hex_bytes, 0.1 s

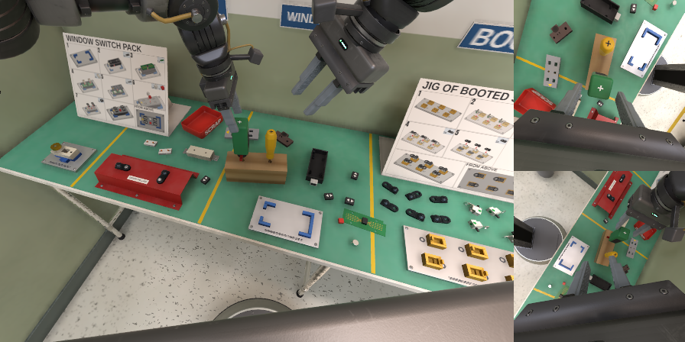R 86 239 340, -45 88 12, -43 -33 84, 35. L -54 369 445, 22 98 -1, -7 0 -100, 62. Base. Head -6 53. Camera 607, 0 80 60, 100 0 0

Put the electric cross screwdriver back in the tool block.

800800800800800800ADF7FD7FD754800800800702800800800800800
